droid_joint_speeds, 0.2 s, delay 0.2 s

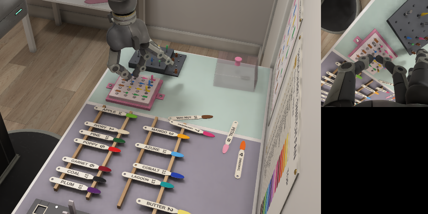R joints -14 28 -5 124 5 28 -52, 503 87 64, 6 5 -100, 72 69 8, 4, tips 0 -15 176, 30 116 165, 0 13 178, -30 115 165. Torso joints 759. Base. Camera 799 -741 739, -18 71 -68, 96 26 3

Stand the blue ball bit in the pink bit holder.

[0.02, 0.06, 0.02, 0.00, 0.03, -0.06, 0.00, 1.00, 0.000, 0.000, 0.000, 0.000, 0.000, 0.000, 0.000, 0.000, 0.000, 0.000, 0.000, 0.000, 0.000, 0.000, 0.000, 0.00]
